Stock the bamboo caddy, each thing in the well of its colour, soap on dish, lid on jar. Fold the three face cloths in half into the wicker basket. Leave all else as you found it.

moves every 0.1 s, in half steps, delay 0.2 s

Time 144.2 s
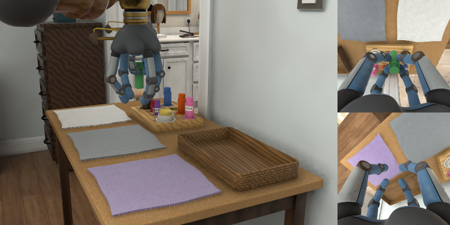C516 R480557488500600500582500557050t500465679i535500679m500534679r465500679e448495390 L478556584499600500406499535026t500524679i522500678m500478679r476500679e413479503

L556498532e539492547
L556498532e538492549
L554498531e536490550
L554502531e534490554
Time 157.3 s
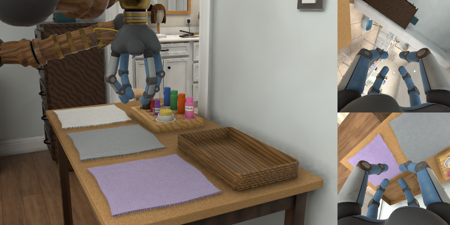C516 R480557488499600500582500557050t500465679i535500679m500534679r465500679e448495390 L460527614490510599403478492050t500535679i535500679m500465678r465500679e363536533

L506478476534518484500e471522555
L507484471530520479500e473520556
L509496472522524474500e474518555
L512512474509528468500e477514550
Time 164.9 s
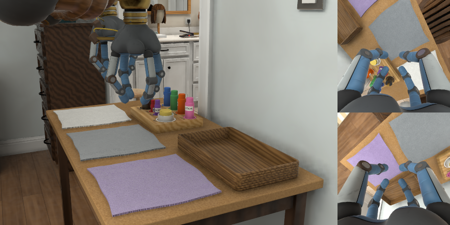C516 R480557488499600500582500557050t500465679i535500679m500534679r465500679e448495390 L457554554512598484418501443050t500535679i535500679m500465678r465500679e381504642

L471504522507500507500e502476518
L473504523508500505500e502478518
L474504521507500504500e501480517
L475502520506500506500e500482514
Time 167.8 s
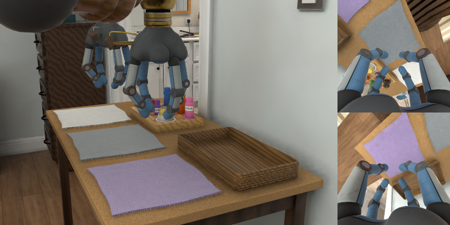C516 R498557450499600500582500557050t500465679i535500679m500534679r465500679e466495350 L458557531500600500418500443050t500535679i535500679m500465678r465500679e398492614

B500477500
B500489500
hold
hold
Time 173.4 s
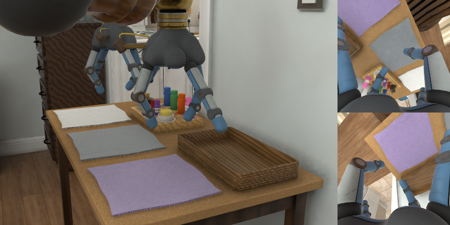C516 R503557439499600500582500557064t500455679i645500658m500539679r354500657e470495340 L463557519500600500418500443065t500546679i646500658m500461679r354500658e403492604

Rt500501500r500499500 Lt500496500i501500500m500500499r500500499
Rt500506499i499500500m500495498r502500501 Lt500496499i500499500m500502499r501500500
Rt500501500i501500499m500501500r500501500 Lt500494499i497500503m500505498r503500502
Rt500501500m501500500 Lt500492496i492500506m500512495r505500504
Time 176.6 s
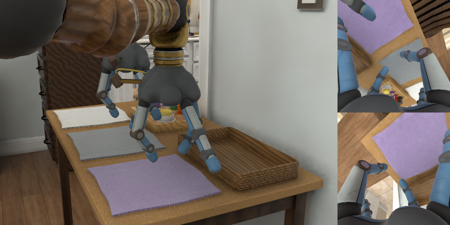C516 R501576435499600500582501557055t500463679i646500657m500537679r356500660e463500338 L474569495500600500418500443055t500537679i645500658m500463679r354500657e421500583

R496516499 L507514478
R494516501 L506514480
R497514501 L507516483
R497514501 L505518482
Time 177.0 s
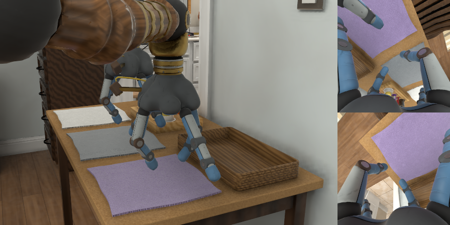C516 R500580435499600500582501557055t500463679i646500657m500537679r356500660e461501339 L477572490500600500418500443055t500537679i645500658m500463679r354500657e424501579

R497516501 L504520483
R497516501 L505520484
R497516501 L504520486e510502485
R497516501 L502522489
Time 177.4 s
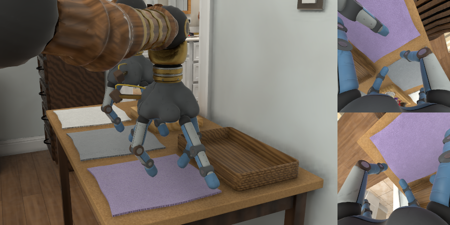C516 R500583435499600500582501557055t500463679i646500657m500537679r356500660e461502339 L478577486500600500418500443055t500537679i645500658m500463679r354500657e425503575

R497516501 L500524493
R497516501 L499526494
R497516501 L501526496
R497516501 L499526497
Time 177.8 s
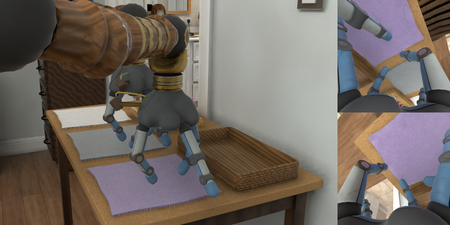C516 R500588435499600500582501557055t500463679i646500657m500537679r356500660e460504340 L479582484500600500418500443055t500537679i645500658m500463679r354500657e426505572

R497516501 L497524501
R497514501 L499524502
R497512501 L497522501e501502496
R497512501 L496522499
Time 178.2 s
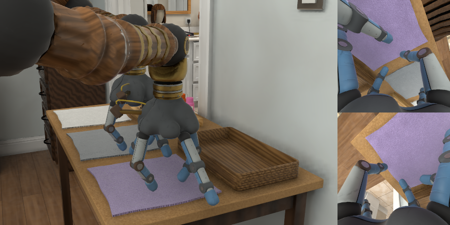C516 R500592434499600500582501557055t500463679i646500657m500537679r356500660e459505340 L480588483500600500418500443055t500537679i645500658m500463679r354500657e424507571

R499512502 L498520503
R499512502 L499518502
R497510501 L499514502
R496506499 L497512501
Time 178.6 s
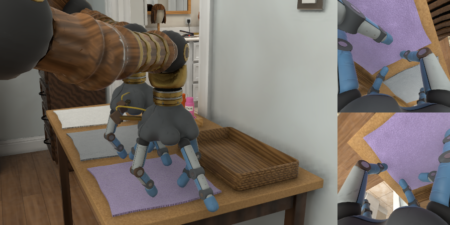C516 R500595435499600500582500557055t500463679i646500657m500537679r356500660e459506341 L480593483500600500418500443055t500537679i645500658m500463679r354500657e424508570

R497504501 L497510501
R497504501 L497510501
R497504501 L497508501
hold
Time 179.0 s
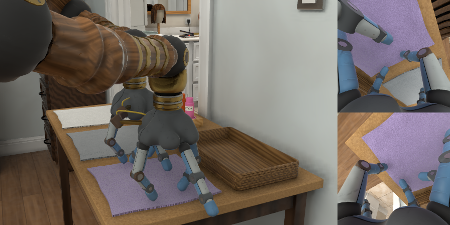C516 R500596434499600500582501557055t500463679i646500657m500537679r356500660e459506341 L480596483500600500418500443055t500537679i645500658m500463679r354500657e423509569

R499500502 L497500501
L497500501
hold
hold
hold
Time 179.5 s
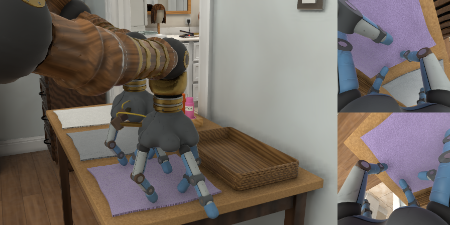C516 R500597435499600500582500557055t500463679i646500657m500537679r356500660e458506341 L480597483500600500418500443055t500537679i645500658m500463679r354500657e423509569

R497502501 L497502501
R497504501 L497508501
R497504501 L497512501
R497502501 L497510501
R497502501 L497508501
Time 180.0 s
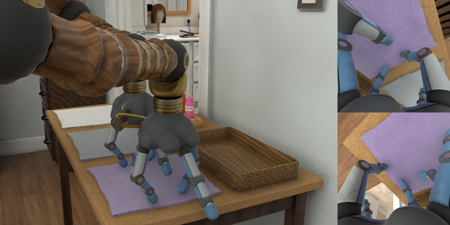C516 R500598434499600500582501557055t500463679i646500657m500537679r356500660e458506342 L480599483500600500418500443055t500537679i645500658m500463679r354500657e423510568

L496506502
L496504502
L499504502
R499500502
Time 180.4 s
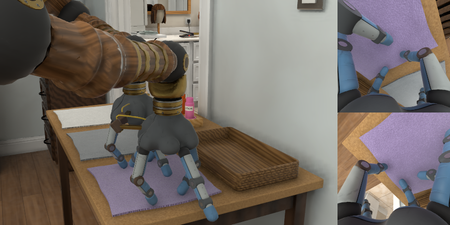C516 R500599434499600500582500557055t500463679i646500657m500537679r356500660e458507342 L480599483500600500418500443055t500537679i645500658m500463678r354500657e422510568

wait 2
R497500501t500502500m500499500r498500498 Lt500499500
Rt500504498i499500501m500495498 Lt500497499m500504499r501500501
Rt500509496i493500506m500487495r502500501 Lt500491497i497500503m500512496r507500506
Rt500513495m500481492r505500504 Lt500486494i493500506m500520492
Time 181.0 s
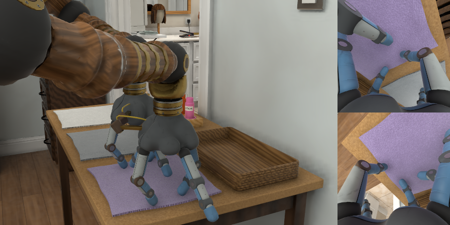C516 R500599435499600500582500557054t500464679i646500657m500537679r357500660e458507342 L480599483500600500418500443055t500537679i645500658m500463678r354500657e423510568

Rt500509496i492500506m500486494r508500506 Lt500487494i490500508r508500506
R497500501t500494503i505500496m500509504r496500497 Lt500492497i491500507m500511495r508500506
Rr494500495 L497500501t500499501i492500506m500500501r508500506
R497496501r490500492 L497498501i492500506r508500505
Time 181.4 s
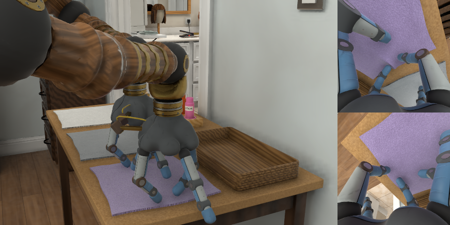C516 R500599435499600500582500557025t500476674i638500664m500520672r367500668e458507342 L480600483500600500418500443024t500524673i638500665m500480672r361500663e423510568

R497496501t500496502r495500496 Lt500500501i492500505m500498502r508500505
Rr495500496 Li495500503m500501501r508500505
Rm500502501r495500496 Lt500499500i498500501r508500505
Rm500503501r495500495 Li496500502m500502500r509500505
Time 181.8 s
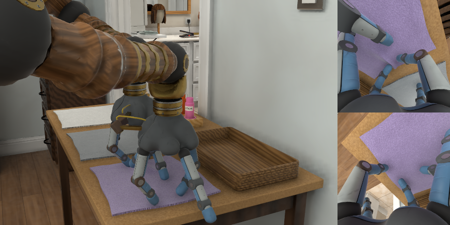C516 R500599434499600500582500557049t500465679i646500657m500534678r360500663e458507342 L480600483500600500418500443025t500524674i628500671m500479673r371500670e422510568

R499500502m500503502 Lt500501502i495500503m500497502r509500504
R499502502r496500496 L497502501t500503503i497500502m500495503r506500503
R497502501 L497504501t500504503i500500499m500494503r498500499
R497502501r495500496 Li504500497m500495503r492500496
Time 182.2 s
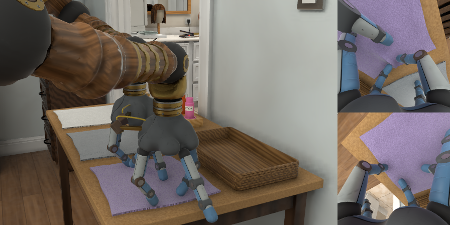C516 R500599435499600500582500557050t500465679i646500657m500534678r359500662e458507342 L480600483500600500418500443024t500523675i624500674m500480674r381500675e422510568

Rm500504501r495500496 Li506500496m500495503r489500494
Li509500494m500495503r488500493
Rt500502499m500499500r499500499 Lt500505503i508500495r490500494
Rt500508497i497500502m500489496r502500501 Li510500493m500494503r490500493
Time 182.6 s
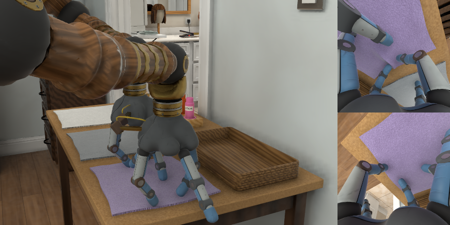C516 R500599435500600500582500557050t500465679i646500657m500534678r355500658e458507342 L480600483500600500418500443026t500523676i628500671m500478676r373500671e422510568

R497502501t500515494i494500506m500479491r505500504 Lt500506503i512500491m500493503r488500491
Rt500518492i492500507m500474487r508500506 Li512500491r488500491
R497502501t500517491i492500506m500475486r507500505 Lt500504502m500496502
Rt500510495i492500506m500486493r505500504 Lt500500501i501500500m500502500r499500500
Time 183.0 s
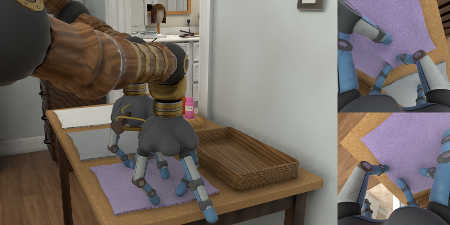C516 R500600435500600500582500557027t500475675i642500661m500521673r362500664e458507342 L480600483500600500418500443027t500523676i640500663m500477676r360500663e422510568

Rt500503500i492500506m500498501r502500501 Lt500496499i493500505m500508497r507500505
Rt500482510i510500491m500526515r482500485 L497498501t500495498i492500507m500510495
Rt500479511m500532516r482500486 Lt500495498i490500508r510500508
Rt500484507m500524511r482500485 Lt500495498i494500504m500506497r506500504
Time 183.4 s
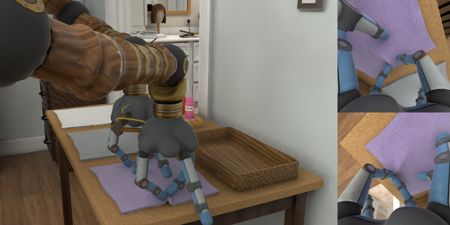C516 R500600435499600500582500557000t500486671i634500668m500506666r372500671e458507342 L480600483500600500418500443023t500522676i640500663m500480675r360500663e422510568

Rt500493503m500511504r490500492 Lt500497499i495500504r503500502
Rt500494501i502500499m500507503r497500497 Li496500503m500502500r502500501
Rt500497499m500507503 Lt500500501i495500503m500500502
Rt500499498m500508503 Lt500503502i496500502m500496503
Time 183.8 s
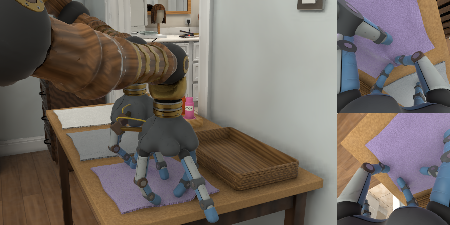C516 R500600435500600500582500557036t500472678i645500657m500527677r353500657e458507342 L480600483500600500418500443010t500517674i631500669m500487671r373500672e422511568

Rt500499499m500508504r498500498 Lt500504503i499500501m500495504
Rm500509504 Li499500500m500495503r493500496
Rt500499501 Lt500503502i500500499m500495503r491500494
Rm500510504 Lt500503502i504500497r489500493
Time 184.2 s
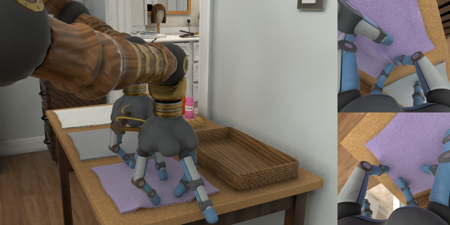C516 R500600434500600500582500557037t500471676i646500658m500527678r357500660e458507342 L480600483500600500418500443015t500519676i628500671m500484675r376500674e422510568

Rt500500502 Li505500496m500496502r491500493
Lt500503502i507500495m500496502r493500494
Rt500500502m500511505 Li507500495r494500495
Li508500495r492500494
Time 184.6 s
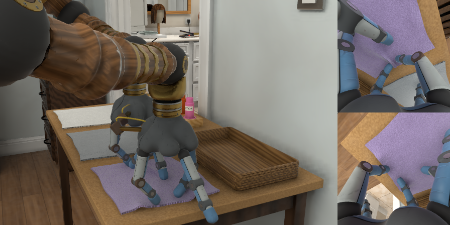C516 R500600434500600500582500557037t500471677i646500658m500528678r356500659e458507342 L480599483500600500418500443019t500520677i631500669m500482676r365500667e422510568

Rm500512505 Li507500495m500497502r491500493
Rt500499501 Li505500497
Li503500497m500497502r495500496
Rt500498501m500512504
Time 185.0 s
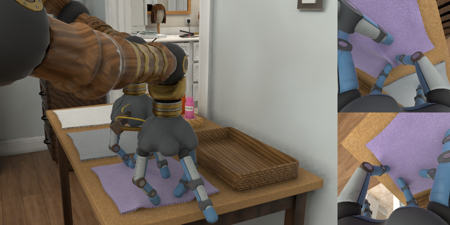C516 R500599434500600500582500557037t500472678i646500658m500528678r356500659e458507342 L480599483500600500418500443020t500520677i639500663m500480677r360500663e422510568

R499498502m500513504 Li502500498r498500498
R499494502t500498501
R501492503t500498501
R502492504
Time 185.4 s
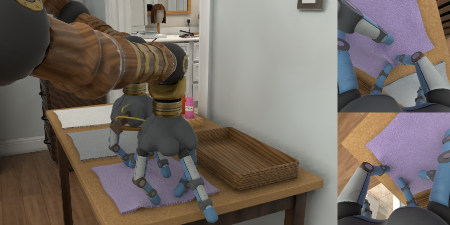C516 R500599434500600500582500557043t500471679i646500658m500533680r356500659e458507342 L480599483500600500418500443020t500520677i642500661m500481677r358500661e422510568

R501494503m500503501
Rt500497500m500503500
Rt500491500m500503498
Rt500487499m500505497 Li501500499
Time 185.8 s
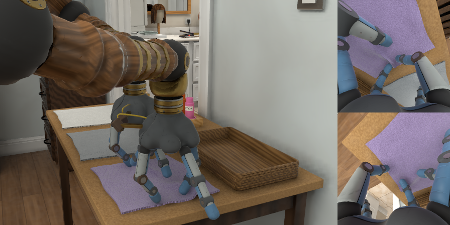C516 R501598435499600500582500557051t500470679i646500658m500540682r356500659e459507342 L480599483500600500418500443020t500520677i643500660m500481677r359500662e422510568

Rm500503497
Rt500494500
hold
hold
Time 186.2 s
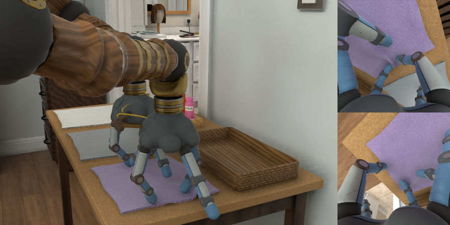C516 R501598435499600500582500557067t500457678i646500658m500543679r356500659e459507342 L480599483500600500418500443020t500520677i643500659m500481677r359500662e422510568

hold
R499500502
R499504502
R497510501
R497512501
hold
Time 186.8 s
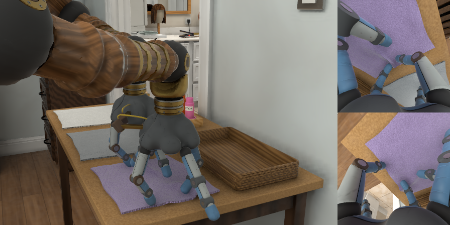C516 R501599435499600500582500557068t500456679i646500658m500544679r356500659e458507342 L480599483500600500418500443020t500520677i644500659m500481677r359500662e422510568

hold
Rm500500501
hold
Rt500501500
hold
Rm501501501
hold
R497502501
hold
Rm501501501
hold
Rt500501499
Rm500500501r498500498
Rt500506498i498500502m500493498r500500499
Rt500511497i493500506m500485495r503500503
Rt500516494m500477491r506500505
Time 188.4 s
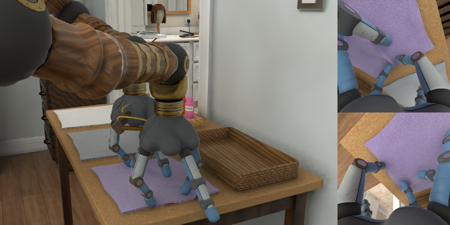C516 R501599435500600500582500557068t500456678i646500658m500543679r356500659e458507342 L480599483500600500418500443020t500520677i644500659m500481677r359500662e422510568

Rt500517493i492500506m500475489r507500505
Rt500513495i492500506m500483493r508500506
Rt500506499i492500506m500493498r508500506
Rt500487507i509500492m500520510r489500491
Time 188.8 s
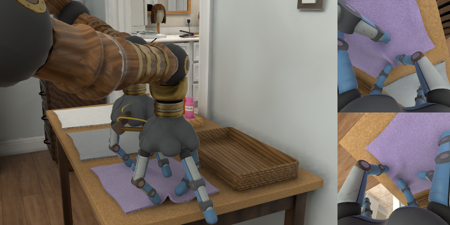C516 R501600435499600500582500557027t500474672i638500664m500520669r364500666e458507342 L480599483500600500418500443020t500520677i644500659m500481677r359500662e422510568

Rt500485508r490500492
Rr488500490
Rt500495501m500508503r495500496
Rm500506503r495500496 L497498501
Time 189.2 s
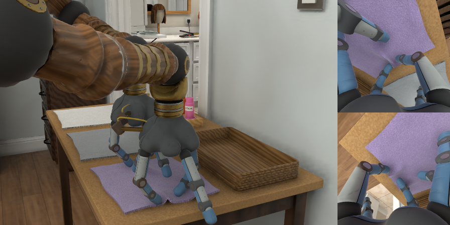C516 R501600435499600500582500557046t500467677i643500660m500532676r359500662e458507342 L480599483500600500418500443020t500520677i644500659m500481677r359500662e422510568

Rt500496500m501506503
Rt500495501
Rm501507503
Rt500496501r498500498
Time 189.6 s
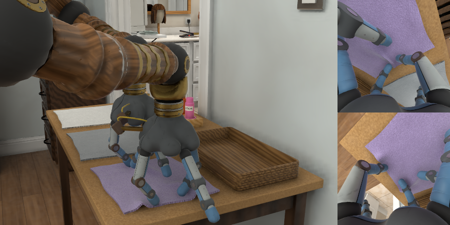C516 R501600435500600500582500557052t500463677i646500657m500534678r356500659e458507342 L480599483500600500418500443022t500521678i644500659m500480678r359500662e422510568

Rm500508503
Rt500498501m500503502 Lt500501500m500499500
Rt500502501m500498501 Lt500498499i496500503m500504498r499500499
Rm500497501 Lt500497499i493500505m500505498r502500502
Rt500503501m500496501 Li492500506r505500504
Rt500505500m500495500 Li493500505r505500504
Rm500495500 Li494500505r505500504
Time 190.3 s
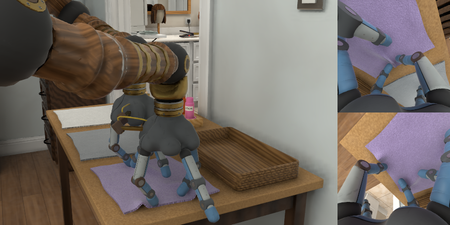C516 R501599435500600500582500557051t500463679i646500657m500533679r356500660e458507342 L480599483500600500418500443016t500519677i638500663m500484676r361500664e422510568

Rt500501499m500494499 Lt500499500i493500505r504500503
Rt500503499i500500501m500496499r498500498 Li493500505r503500502
Rt500506497i498500502m500491496r501500500 Li492500505m500501500
Rt500507498i493500506m500491496r505500504 Lt500498500i492500505
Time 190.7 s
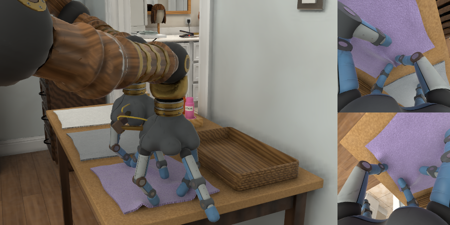C516 R501599435500600500582500557047t500464679i646500657m500531680r356500660e458507342 L480599483500600500418500443014t500518677i630500669m500484676r367500668e422510568

Rt500506498i491500507r506500505 Li493500504r502500501
R497500501i493500506r505500504 Lm500502499r503500502
Ri497500502r503500502 Lt500498499r504500502
Ri499500501 Lr504500502
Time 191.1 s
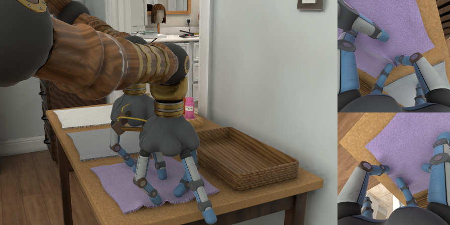C516 R501600435499600500582500557033t500471677i634500668m500523676r365500667e458507342 L480599483500600500418500443012t500517677i622500674m500485676r369500670e422510568

Rt500501500r501500501
Ri497500502m500498500 Lr505500502
Ri499500501 Lm500501500r505500503
Rt500502500r499500499 Lr505500503
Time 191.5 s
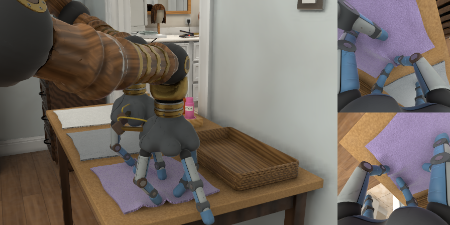C516 R501600435499600500582501557032t500471677i633500668m500523676r369500670e458507342 L480599483500600500418500443010t500516676i622500674m500486675r374500672e422510568

Ri499500500m500498499
Ri499500500
Rt500502499i499500500m500498499r503500502
Ri496500503r504500502 Lm500501500
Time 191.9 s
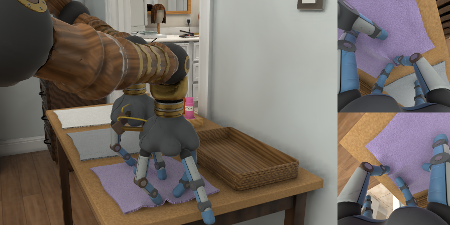C516 R501600435499600500582501557030t500472677i630500670m500521676r368500669e458507342 L480599483500600500418500443010t500516676i622500674m500486676r379500675e422510568

Ri494500504
Rt500501500i494500503r503500502
Ri499500500r504500502
Ri500501500r505500503 Lm500501499
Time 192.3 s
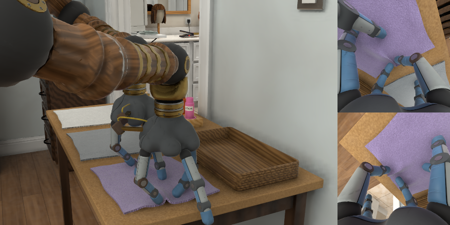C516 R501600435499600500582501557027t500473677i625500673m500520676r372500671e458507342 L480599483500600500418500443010t500516676i622500674m500486676r379500675e422510568

Ri497500501m500499500r503500501 Lt500499500
Rt500502499i497500502m500497499r502500501 Lt500498499m500503498r499500499
Rt500506497i498500501m500491496 L499502502t500494497m500508495
Rt500510495i497500501m500487493r503500502 L499504502t500491495i498500501m500513493r501500500
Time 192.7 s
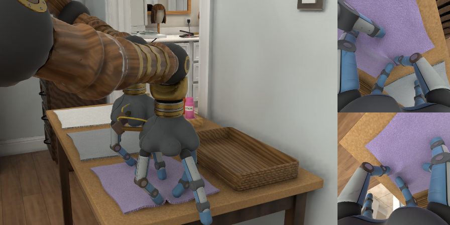C516 R501600435499600500582501557027t500474677i623500674m500520675r377500673e458507342 L480599483500600500418500443009t500515676i622500674m500487675r379500675e422510568

Rm500488494r505500502 L497502501i496500502r503500501
Ri496500502 Li495500502r504500502
Rt500503500i496500502 Lt500493496m500510494r504500502
Rr503500501 Li497500501
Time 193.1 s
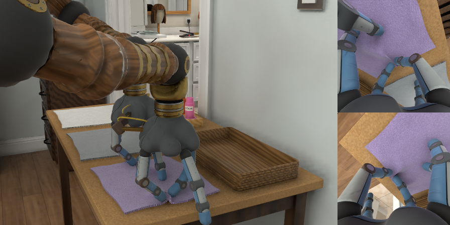C516 R501600435499600500582500557005t500483672i620500675m500507669r381500676e458507342 L480600483500600500418500443003t500513675i619500675m500491674r381500675e422511568

Ri497500501m500498500 Li498500501r503500501
Rt500504499m500496499
Rt500505498m500495499
Rt500506498m500494499
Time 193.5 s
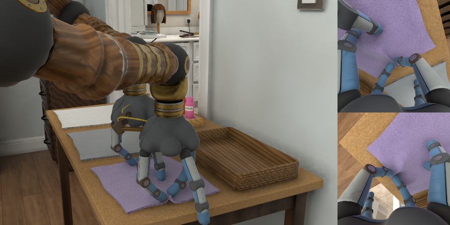C516 R501600435499600500582500557003t500484674i616500677m500506670r384500676e458507342 L480600483500600500418500443002t500513675i617500676m500490674r383500676e422511568

Rt500507498
Rm500494497
Rt500508496m500493496
Rm500492496 Li498500501
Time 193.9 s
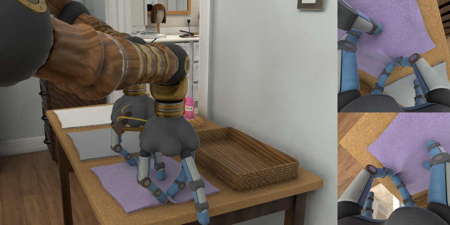C516 R501600435499600500582500557002t500485675i616500677m500506672r384500676e458507342 L480600483500600500418500443002t500513675i617500676m500490674r383500676e422511568

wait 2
R497496501 L497498501
R497494501t500508496m500492495 L497496501
R497492501 L497492501
R497490501 L497490501r501500501
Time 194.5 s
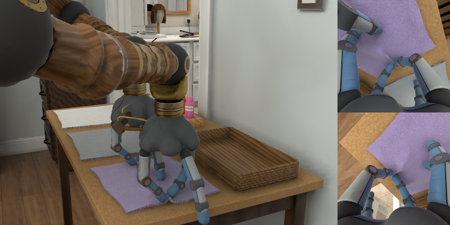C516 R501599435499600500582500557002t500485676i616500677m500506673r384500676e458507342 L480599483500600500418500443002t500513675i616500677m500491674r383500676e422511568

R499488502m500491495 L499490502m500510494
R499486502 L499488502
R496486502 L499486502
R496486502t500509495 L497484501
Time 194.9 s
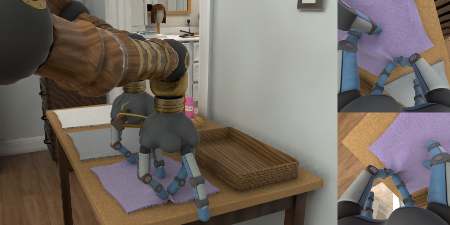C516 R501597435500600500582500557002t500485676i616500677m500506673r384500676e459506342 L480597483500600500418500443002t500513675i616500677m500491674r384500677e423510569

R497484501m500490494 L497484501
R497482501 L497484501
R497482501 L497484501
R497484501 L497484501
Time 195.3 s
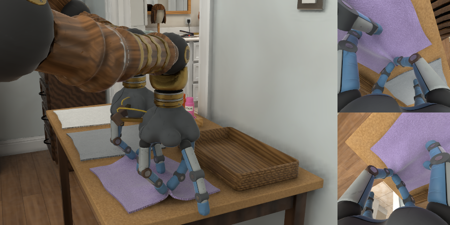C516 R501594435500600500582500557002t500485676i616500677m500506673r384500676e459506341 L480594483500600500418500443002t500513675i616500677m500491674r384500677e423509569

R500486500 L497484501
R500486500 L497486501e508490503
R497488501 L497490501
R497490501 L497492501
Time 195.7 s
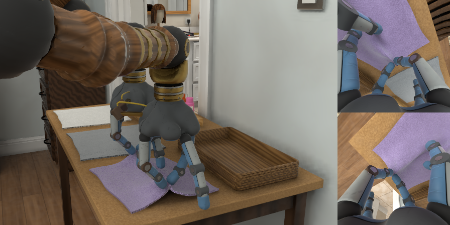C516 R501591435500600500582500557002t500485676i616500677m500506673r384500676e459505341 L480591483500600500418500443002t500513675i616500677m500491674r384500677e423508570

R497494501 L499494502
hold
hold
hold
